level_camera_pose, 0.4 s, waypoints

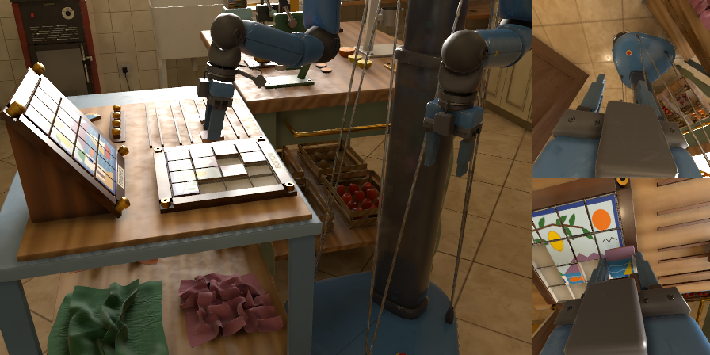R -129 443 1090, -21 98 -5, -25 0 97, 49. L 351 450 916, 1 100 0, -70 0 71, 56. Base. Camera 1399, -1 46 89, 100 1 0
R468611523479598495475500597049 L588613479501600500430500571056 B500500500

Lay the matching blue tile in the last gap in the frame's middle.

R478614508475597494476500597045
